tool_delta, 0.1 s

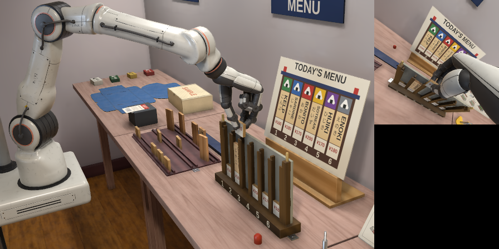R 122 476 1234, 2 100 2, 90 -2 43, 5, tips 21 54 177, 34 81 178, 9 80 178, -14 60 79, -31 60 72. Base. Camera 732, -3 36 93, 100 8 0

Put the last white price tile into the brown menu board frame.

R488508504499499500495t502516495i498493498m499493497r500500500l501500500 B500500500
